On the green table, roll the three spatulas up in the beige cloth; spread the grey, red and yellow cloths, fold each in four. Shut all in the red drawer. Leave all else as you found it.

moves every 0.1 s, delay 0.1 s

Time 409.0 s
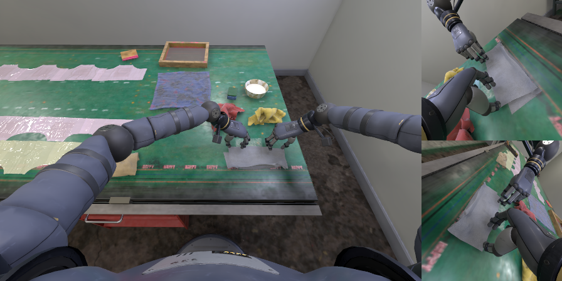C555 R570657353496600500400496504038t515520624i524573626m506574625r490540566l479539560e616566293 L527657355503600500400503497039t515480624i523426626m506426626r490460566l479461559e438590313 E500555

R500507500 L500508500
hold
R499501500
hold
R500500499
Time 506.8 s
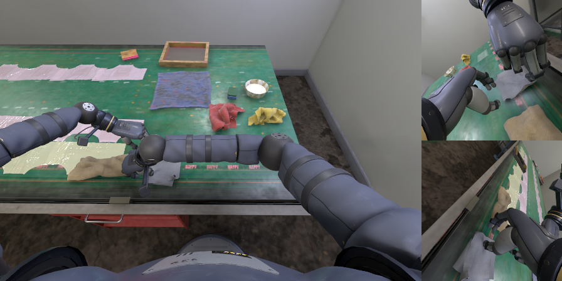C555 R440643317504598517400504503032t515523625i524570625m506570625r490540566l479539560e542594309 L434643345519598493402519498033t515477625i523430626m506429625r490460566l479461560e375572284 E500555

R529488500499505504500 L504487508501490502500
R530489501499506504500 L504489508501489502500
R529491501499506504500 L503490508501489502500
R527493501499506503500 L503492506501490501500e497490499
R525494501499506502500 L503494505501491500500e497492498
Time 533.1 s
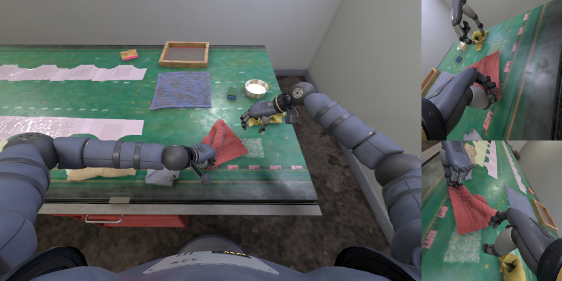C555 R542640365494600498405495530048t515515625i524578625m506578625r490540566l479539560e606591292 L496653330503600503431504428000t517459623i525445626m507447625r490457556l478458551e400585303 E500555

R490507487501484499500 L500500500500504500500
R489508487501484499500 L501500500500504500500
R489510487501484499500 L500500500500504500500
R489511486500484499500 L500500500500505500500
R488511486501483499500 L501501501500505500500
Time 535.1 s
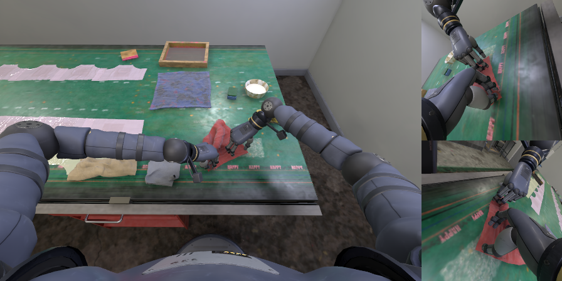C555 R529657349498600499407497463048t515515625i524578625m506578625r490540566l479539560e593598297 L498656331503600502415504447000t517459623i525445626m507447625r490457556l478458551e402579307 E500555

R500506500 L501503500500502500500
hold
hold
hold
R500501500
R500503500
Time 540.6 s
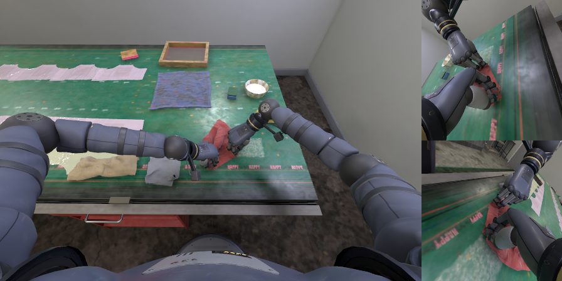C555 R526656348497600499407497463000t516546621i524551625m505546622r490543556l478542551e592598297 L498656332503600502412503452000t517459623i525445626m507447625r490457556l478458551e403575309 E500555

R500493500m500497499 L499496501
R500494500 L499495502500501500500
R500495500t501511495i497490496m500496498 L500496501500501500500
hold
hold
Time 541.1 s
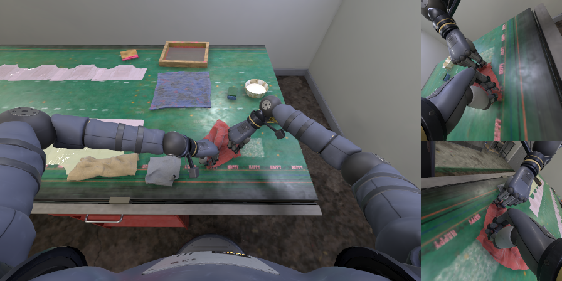C555 R526653348497600499407497463000t516546621i524552625m505546622r490543556l478542551e593598297 L498654333503600502411503454000t517459623i525445626m507447625r490457556l478458551e403572310 E500555

R500501499500502501500
R500503498499503502500t501508497i498493497m500499499r500500501l500500501
R500505497499504502500t500497500i500502499m500507501r500499502l501497503
R499506497499504502500t499487502i501510500m500514503r500498506l501498505
R499506498499503502500t499484503i502511501m500515504l501498507
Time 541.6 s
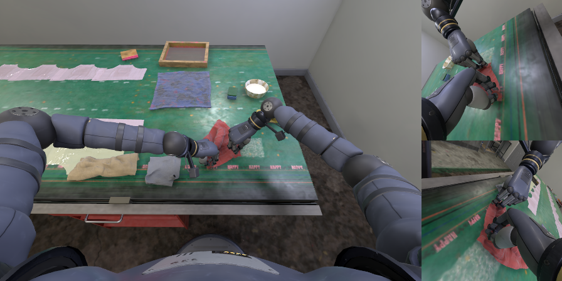C555 R526654347495600498406495467000t516546621i523553625m505548622r490542557l478541552e594599296 L498654333503600502411503454000t517459623i525445626m507447625r490457556l478458551e403572310 E500555

R500507499i500508501m501511502
R500508500t500494501r500500502
R500507500t500499500m501501500r500500502l500500502
R500505500i500499500r500500502
R500504500r500500502
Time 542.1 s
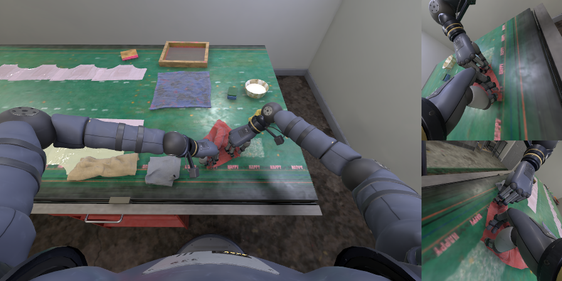C555 R526658347493600497405493470017t515531624i524563626m506563625r490541563l479539559e594601294 L498654333503600502411503454000t517459623i525445626m507447625r490457556l478458551e403572310 E500555

Rr500500502
hold
hold
R500500500
R500501500
R500502500
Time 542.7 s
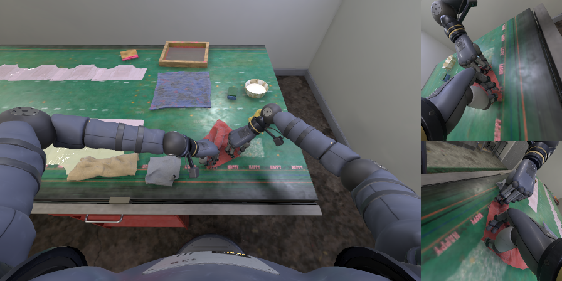C555 R526659347493600497405493470016t515531624i524562626m506563625r490541566l479539560e593601294 L498654333503600502411503454000t517459623i525445626m507447625r490457556l478458551e403572310 E500555

hold
R500501500
R500502500t500500501
hold
Rt500500501
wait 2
Rt500492500i500508500m500507500
R502502500t500481499i500516500m500516500
R504502501t500476499i500517500m500516500
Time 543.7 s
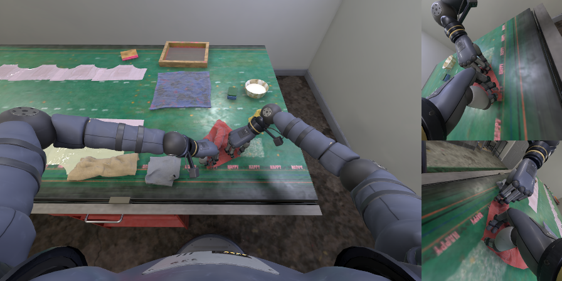C555 R526659347494600498405493470018t515531625i524564626m506564625r490541566l479539560e593601294 L498654333503600502411503454000t517459623i525445626m507447625r490457556l478458551e403572310 E500555

R505501501t500476499
R506502501t500481499
R506502501t500487499
R505502501
R505503501t499494500
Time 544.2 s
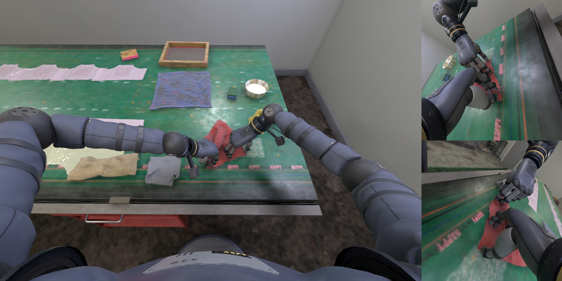C555 R528659348493600498405493470058t515508623i524580626m506580626r490541566l479539560e594601294 L498654333503600502411503454000t517459623i525445626m507447625r490457556l478458551e403572310 E500555

R506503502t499497501
R506503502t499497501
R506503502t499497501
R507503502
R507503502t499495501
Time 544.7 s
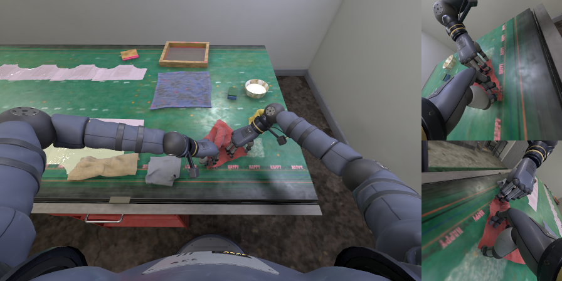C555 R529659348493600498405493470054t516512624i524580626m506580626r490541566l479539560e594601294 L498654333503600502411503454000t517459623i525445626m507447625r490457556l478458551e403572311 E500555

R507503502
Rt498493500
hold
R504504501
hold
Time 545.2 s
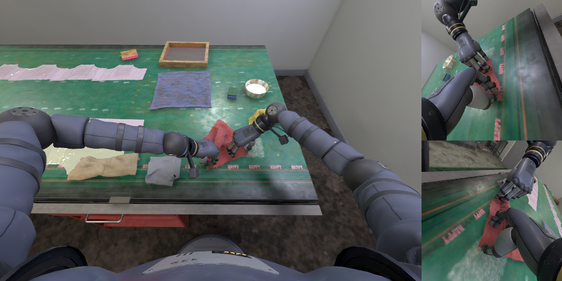C555 R531659349493600498405493470051t515514624i524580626m506580626r490541566l479539560e595600294 L498654333503600502411503454000t517459623i525445626m507447625r490457556l478458551e403572310 E500555

Rt498491500
hold
R503503501
R503503501501500499500t499490500
R503504501501499498500
R502503500501498497500
R502503500501497497500
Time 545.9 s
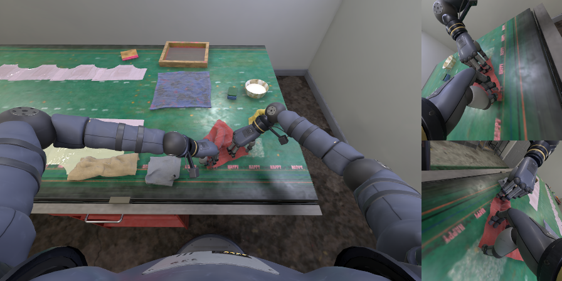C555 R531660349496600499405496469052t515513624i524580626m506580626r490541566l479539560e595600294 L498654333503600502411503454000t517459623i525445626m507447625r490457556l478458551e403572310 E500555

R502503501501498498500
Rt499495500
Rt499496500
hold
R501502500t500505500i499498499m500498499
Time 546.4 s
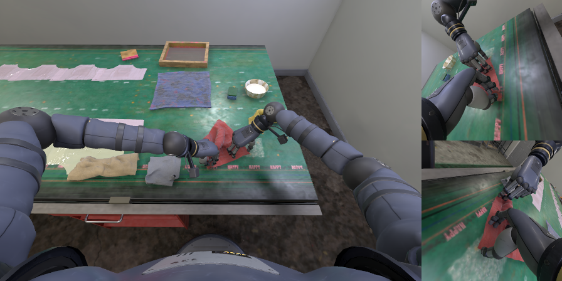C555 R531660349498600500406498466059t514507624i524581626m506581625r490541566l479539560e594600295 L498654333503600502411503454000t517459623i525445626m507447625r490457556l478458551e403572310 E500555

Rt501513500i499494500m500494499r500500498l500500498
R501503500t501520498i499491499m500492498r500500497l501500497
R500504499t501520498m500493499
R499505499t501513498i500493499m500495499r500500497l501501497
Rt500503500i500494500m500497501r500500497
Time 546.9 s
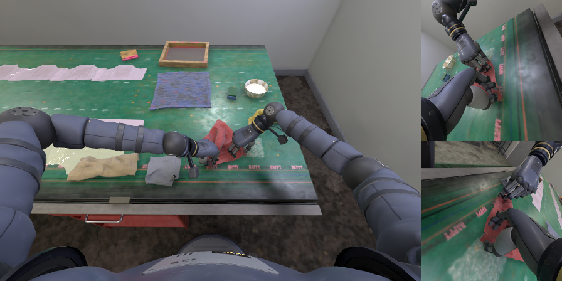C555 R531660349498600500406498467032t515527623i523575625m506572624r490541563l479539557e594600295 L498654333503600502411503454000t517459623i525445626m507447625r490457556l478458551e403572310 E500555

Rt500498501m500498501l500500498
Rt500497501r500500497l500500498
Ri500496500m500499500r500501498l500501498
Rt500497501r500501500l500501500
Rt500496501r500500502l500500502
Rr500500503
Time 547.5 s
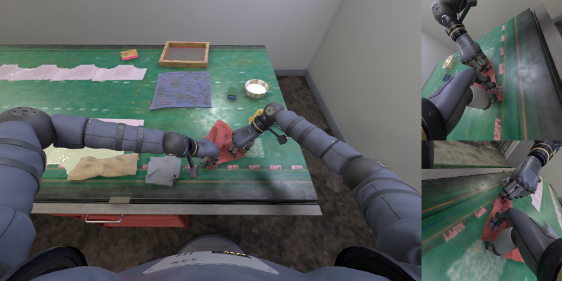C555 R531660349497600500406497467031t516526623i524573625m506569625r490541559l479541554e594600295 L498654333503600502411503454000t517459623i525445626m507447625r490457556l478458551e403572310 E500555

R504505500t500501500i500494500m500497500l501499502 L501501501
R505505501t500509499i499491499m500494499l501500500 L503502502
R505506501t501517496i499487498m500491498r500501498l500501498 L505503502
R506506501t501517495i499484496m500491497l500500498 L505503503
R507506501500500498500t501512496i499483497m500493498r500500497l500500498 L504504503
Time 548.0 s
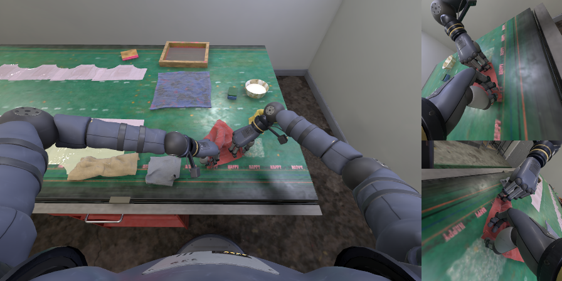C555 R531660349497600500406497467020t516534622i524573626m506564624r490541561l479540555e594600295 L499654333503600502411503455000t517459623i525445626m507447625r490457556l478458551e404573311 E500555

R507505502i499485497m500495499r499501497l500501498 L505504503
R507505502m500497500l500501498 L505503503
R507505501t500503500i498489498m500496500r500501498l500501498 L505503502
R507505501r500501498 L504503502
R507506501i499490498 L504503503
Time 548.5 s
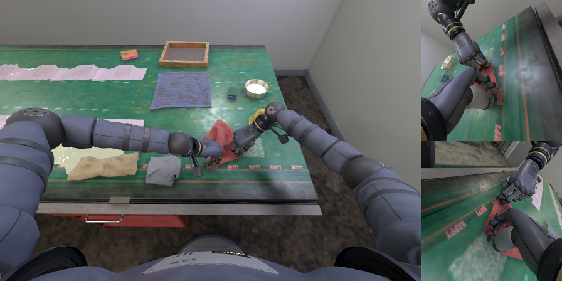C555 R533660349498600499406497467000t517544619i524562625m506556622r490543557l478541552e594600295 L501656335503600502411503455000t517460623i525445626m507447625r490457556l478458551e407574312 E500555

R507506502t500500501i499491498m500497500 L505503503
R508506502t499497501i499492498m500498500 L505504503
R508506501t499495502i499493498m500499500 L505503504
R508506501t499495503i499493499m500500501 L505503503
R507506501t499495502i500494499m500501501r500499502l501500501 L504502502
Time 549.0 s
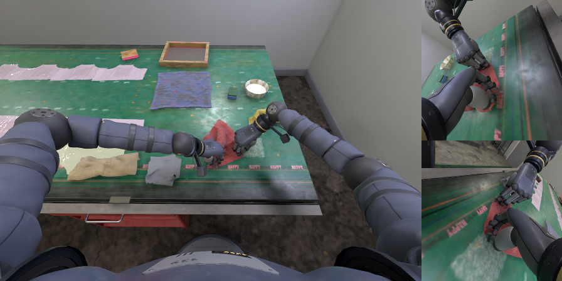C555 R534660350497600499406497467002t516542621i524563626m506555623r490543556l478541551e595599295 L504658336503600502411503454000t517460623i525445626m507447625r490457556l478458551e409575313 E500555

Rt499496501r500499503l501499502
Rt500497501r500498504l501499503 L501501501
Rt500498501r500499503l500499503
Rt500498501i499493499r500499503l500499503
R506506500t500504499i499491498m500499500r500499503l500499503 L502501501
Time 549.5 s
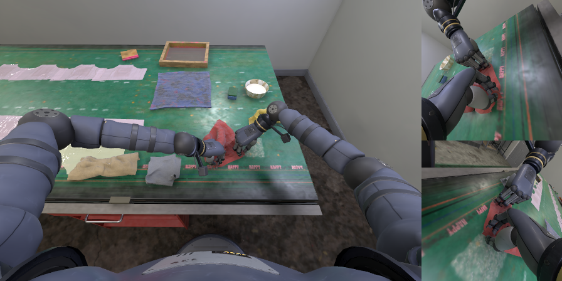C555 R534660350497600500406497467009t515536624i525564626m506556624r490541560l479540554e595599295 L504658336503600502411503454000t517460623i525445626m507447625r490457556l478458551e410576313 E500555

R507506500t501511496i498487496m499495498r500500501l501500501 L504502502
R508506501t502518493i497483495m499492496r500501498l501501498 L505502503
R508506501t502515494i497484495r500500497 L505502503
R507506501m500493497r500500497 L504503502
R507506501r500501497l500500498 L504503502
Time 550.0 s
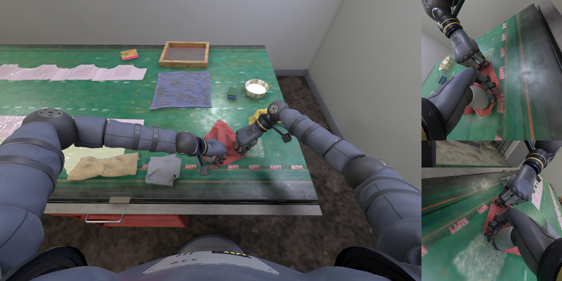C555 R535660350498600499406498467000t516542622i524558625m506554624r490541560l479540555e595599295 L506659337503600502411503455000t517460623i525445626m507447625r490457556l478458551e412576313 E500555

R507505501r500501497l500500498 L504504503
R506506501t501513495m500492496l500501498 L503504502
Ri498489496r499501498 L501504501
Rl500501499 L501505500
R504506500i497488496m499491496
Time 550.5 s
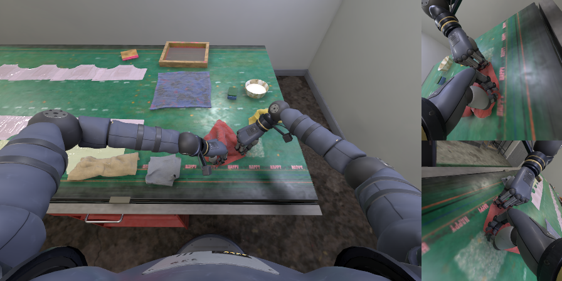C555 R536660351498600500406498466000t516543622i524558625m507554624r490542557l478541552e595599295 L507660338503600502411504455000t517460623i524445626m507448625r490457556l478458551e413577314 E500555

hold
hold
L500504501
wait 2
R504504500 L500503500
R504502500 L500501500
R503500501t501514494 L501498501
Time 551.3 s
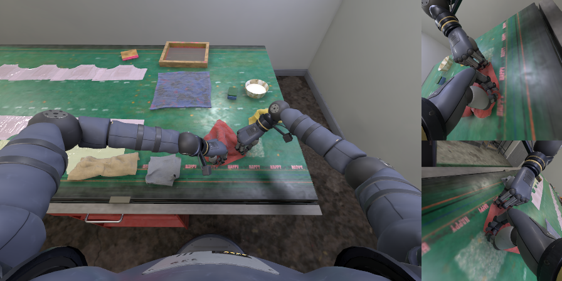C555 R536660351498600500406498466000t516542622i524557626m506554624r489543556l478542551e596599295 L507660338503600502411504455000t517460623i524445626m507448625r490457556l478458551e413578314 E500555

R502497501 L501495500
R501495500 L500493500
R500493500m499491496 L499493500
R500492500 L500493500
R500493500i498488496 L500493500
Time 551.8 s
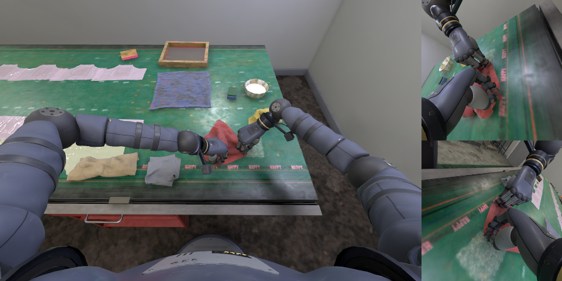C555 R537658350499600500406499467000t516542622i523557626m506554624r489543556l478542551e596598294 L507657337503600502411503454000t517460623i524445626m507448625r490457556l478458551e412576313 E500555

R500494500 L500493501
R499494500t501515494 L500494501500501500500
R499493500500501500500 L499494501
R500493500m499491496 L498494502500502500500
R500494500t501516494 L498493503500502500500
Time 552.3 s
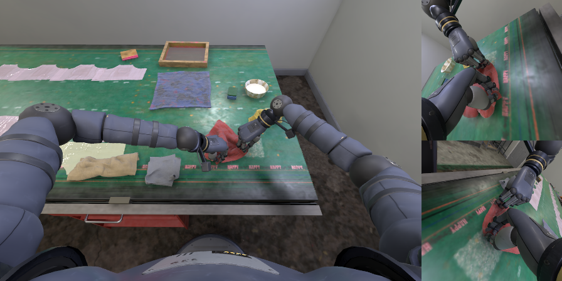C555 R536654350499600500406499467000t516541622i524556626m506553625r489543556l478542551e597597295 L507654338503600502411503455000t517460623i524445626m507448625r490457556l478458551e411573314 E500555

R499494501499501501500m500491495 L499494503500502500500
R498494501i497489495 L498494503500502500500
R498494501500502500500t502517493m500491495 L498493503500502500500
R499494500500502500500m499490495 L498494503500503500500
R500495500 L498494503500503500500
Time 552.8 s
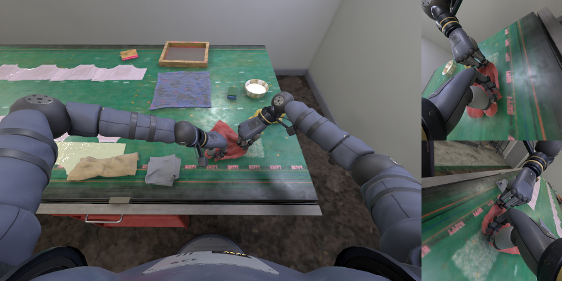C555 R536650351498600499405498469000t516542623i523555625m506553625r489543556l478542551e598596295 L506650339503600502409503459000t517460623i524445626m507448625r490457556l478458551e411568315 E500555

R499496501500501501500i498488496 L498495503499502500500
R499496501 L499497503500502500500
R499498500500501500500 L499499501
hold
hold
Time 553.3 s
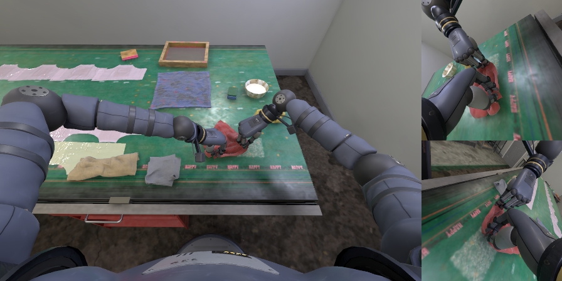C555 R535648351497600499404497471000t516541623i524555626m506552625r489543556l478542551e598596295 L505648341503600501407503463000t517460623i524445626m507448625r490457556l478458551e411564316 E500555

hold
R499496501500501500500 L499496502500503501500
R498491503500502500500 L497491505500507501500e508476506
R497486505501503500500 L496486508500509500500
R495483505501503500500 L494483511501510500500e502481502
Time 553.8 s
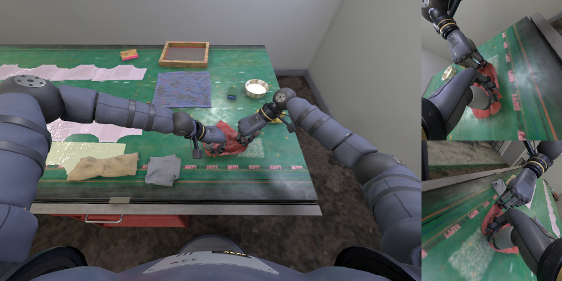C555 R534645352497600500403497474000t516541623i524555626m506552625r489543556l478542551e598595295 L504645343502600501404503471000t517460623i524445626m507448625r490457556l478458551e414556318 E500555

R494481505501503500500 L494482511501511500500e492497497
R494481506501504501500 L493481510501511500500
R495481506502504501500 L493482509502511500500
R495481506502503500500 L494481510502510500500
R495481505502503500500 L495482510502508500500
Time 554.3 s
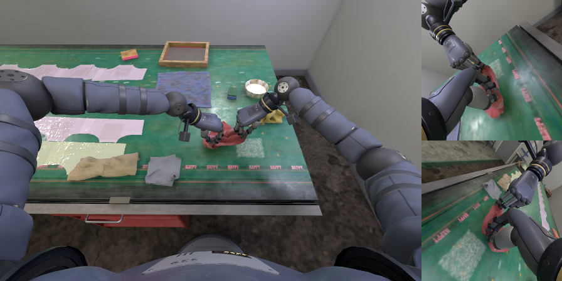C555 R532635355497600502402497480000t516541623i524555626m506552625r489543556l478542551e599592297 L501635348503600504401503489000t517460623i524446626m507448625r490457556l478458551e410556316 E500555

R495481505502504501500 L495482510502506500500
R496481505502504500500 L494481510502504500500
R496482505502504500500 L494481509502502500500
R495481505503503501500 L494481509502501500500
R495481506503503501500 L495481509502500500500e497489499
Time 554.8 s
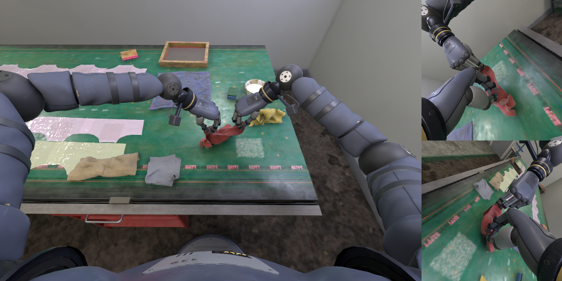C555 R529625359496600506401497487000t516541623i524555626m506552625r489543556l478542551e599589299 L498625354503600507400504497000t517460623i524446626m507448625r490457556l478458551e407555315 E500555

R495481506503504500500e500497502 L495481509503500500500e498487499
R495481505503504500500e502491505 L495481509503500501500
R495481505503503501500 L495481509503500501500
R496480505503503501500 L495481509504500500500
R496481505503503501500 L495481509504500500500
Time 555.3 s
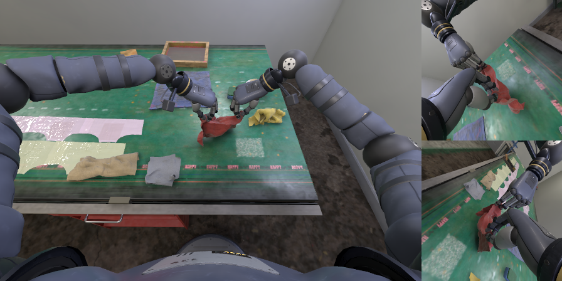C555 R526613362496599513400497494000t516541623i524555626m506552625r489543556l478542551e600584301 L494613360503599514400503498000t517460623i524445626m507448625r490457556l478458551e404548314 E500555

R495481505504503500500 L495481508504500500500
R495481505505504500500 L495480508504500500500
R495480505504504501500 L495480508504500500500
R496480505504503501500 L495481508504500500500e497488497
R496481505505503501500 L496481508504500500500
